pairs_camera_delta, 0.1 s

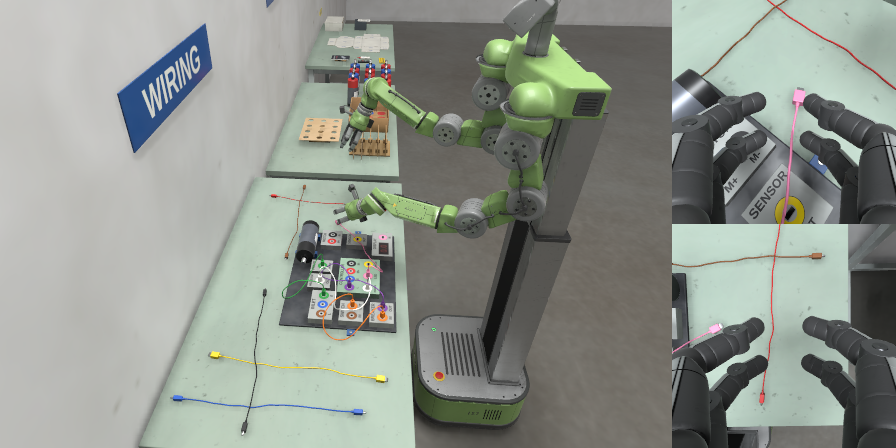R 45 -319 1885, -41 72 57, 8 -59 81, 30, tips 18 -23 147, 18 23 146, -18 23 147, -18 -23 147. L 32 -38 1778, -42 14 89, 84 -32 45, 29, tips 18 23 146, 18 -23 147, -18 -23 147, -18 23 147. Base. Camera 1925, 0 -81 -59

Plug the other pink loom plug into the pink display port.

R: position x=+0 y=+0 z=+0 grip=-1 thumb thumb_x=+0 thumb_y=+1 thumb_z=+0 index index_x=+0 index_y=+0 index_z=+0 middle middle_x=+0 middle_y=+0 middle_z=+0 ring ring_x=+0 ring_y=-1 ring_z=+0 | L: position x=-7 y=-1 z=+32 rotation rx=+7.5 ry=+2.1 rz=+6.7 thumb thumb_x=+0 thumb_y=+1 thumb_z=+1 index index_x=+0 index_y=+0 index_z=+0 middle middle_x=+0 middle_y=+0 middle_z=+0 ring ring_x=+0 ring_y=+0 ring_z=+0 | base forward=+0 left=+0 turn_left=+0.0
